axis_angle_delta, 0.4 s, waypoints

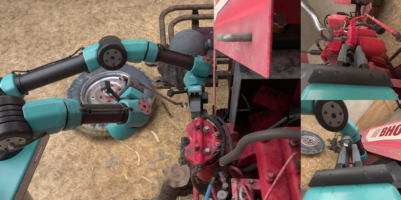R 549 256 1094, -8 100 -2, 64 6 76, 12. L 765 303 897, 9 -100 -1, 8 1 -100, 23. Camera 836 -598 1972, -18 65 -74, 98 17 -9

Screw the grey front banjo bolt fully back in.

right position: 0.0 0.0 0.0; rotation: 0.33 -0.92 0.20 0.2; gripper: 0.0
left position: 0.3 -0.1 1.0; rotation: -0.09 1.00 0.00 47.4
